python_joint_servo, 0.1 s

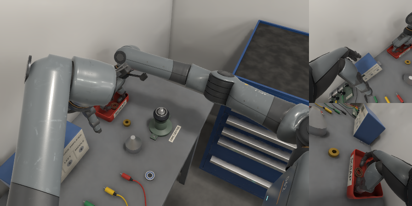R joints 68 35 -44 39 97 -73 -63, 731 -204 863, 1 2 -100, 32 95 2, 21, tips 18 20 108, 26 72 109, 6 43 71, -13 41 63. L joints 96 52 -58 84 -107 89 -129, 605 41 1149, 0 0 -100, -100 0 0, 96, tips 17 13 122, 29 -106 123, 6 -107 125, -18 -107 121. Torso joints 593. Base. Camera 264 247 1633, 33 -55 -77, -85 -53 1
right.servo_j([1.193, 0.603, -0.767, 0.688, 1.691, -1.279, -1.103])
right.gripper.move(0.021)
right.move_thumb(0.018, 0.020, 0.108)
right.move_index(0.026, 0.072, 0.109)
right.move_middle(0.006, 0.043, 0.071)
right.move_ring(-0.013, 0.041, 0.063)
left.servo_j([1.678, 0.909, -1.021, 1.458, -1.864, 1.552, -2.257])
left.gripper.move(0.096)
left.move_thumb(0.017, 0.013, 0.122)
left.move_index(0.029, -0.106, 0.123)
left.move_middle(0.006, -0.107, 0.125)
left.move_ring(-0.018, -0.107, 0.121)
torso.move(0.593)
base.move(0.000, 0.000, 0.000)

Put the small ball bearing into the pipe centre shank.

right.servo_j([1.206, 0.644, -0.754, 0.757, 1.688, -1.313, -1.046])
right.move_middle(0.006, 0.044, 0.075)
right.move_ring(-0.013, 0.041, 0.066)
